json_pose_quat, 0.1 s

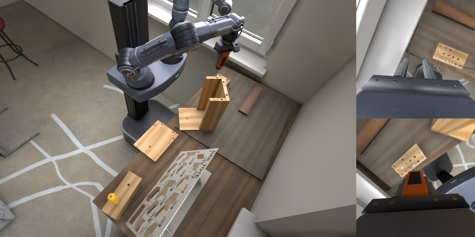R 375 188 245, -1 0 -100, -50 -87 1, 42. L 314 387 220, 32 12 -94, 34 -94 -1, 38. Base. Camera 653 -681 970, -26 47 -84, 79 60 9
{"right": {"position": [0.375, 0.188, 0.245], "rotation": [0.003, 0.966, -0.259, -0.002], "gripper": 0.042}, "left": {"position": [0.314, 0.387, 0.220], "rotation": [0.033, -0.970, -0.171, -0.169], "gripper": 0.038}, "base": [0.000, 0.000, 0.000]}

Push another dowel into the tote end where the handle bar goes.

{"right": {"position": [0.379, 0.197, 0.225], "rotation": [0.000, 0.966, -0.259, 0.000], "gripper": 0.032}, "left": {"position": [0.314, 0.386, 0.221], "rotation": [0.034, -0.970, -0.171, -0.168]}}
